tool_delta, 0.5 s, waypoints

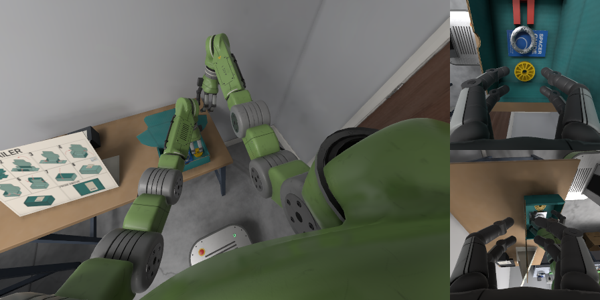R -98 529 567, -29 94 -17, 40 -4 -92, 34, tips 19 -25 146, 18 24 146, -18 24 145, -18 -24 146. L -157 687 452, -5 100 -1, -39 -1 92, 51, tips 19 34 146, 18 -34 146, -18 -36 146, -18 36 146. Base. Camera 774, 0 85 53, 100 0 0

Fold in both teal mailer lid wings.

R499500501501500500493t500502500i500498501m500499501r500501501 L623498486501500500502t500501500i500499500m500501501r500499500 B500500500
